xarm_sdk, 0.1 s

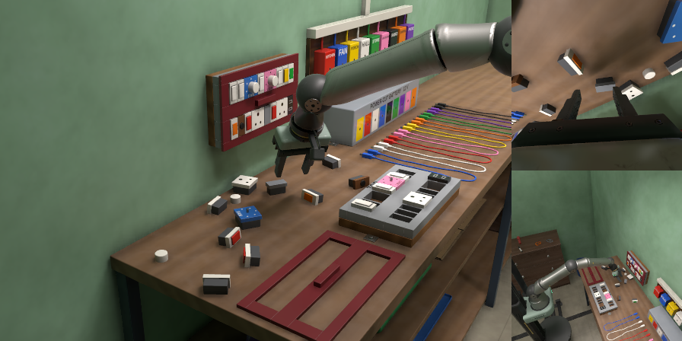R 795 -42 76, 39 -25 -89, 59 81 3, 55. Base. Camera 199 909 546, 55 -74 -39, -81 -59 -1
arm.set_servo_cartesian([795.0, -41.7, 75.5, 178.3, 27.4, 143.4])
arm.set_gripper_position(422)
base.move(0.0, 0.0, 0.0)

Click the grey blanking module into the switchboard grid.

arm.set_servo_cartesian([829.8, -44.7, 73.3, 179.9, 30.1, 147.6])
base.move(0.0, -0.3, 0.0)
